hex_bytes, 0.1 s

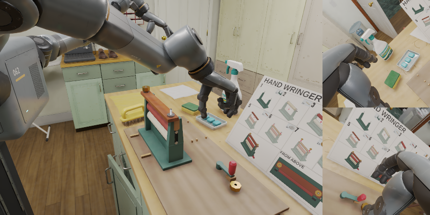R 152 270 543, 0 100 0, 98 0 20, 56, tips 16 10 123, 27 83 124, 6 82 125, -13 40 66. L -15 135 942, 0 100 0, -98 0 -18, 96, tips 17 13 122, 29 -106 123, 6 -107 125, -18 -107 121. Base. Camera 503, -1 42 91, 100 2 0

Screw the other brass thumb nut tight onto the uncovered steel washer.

72988189A7F980482D6BA800800800800800800800800800800800800800800800800800800000800800800800800800800800800800800800800800800
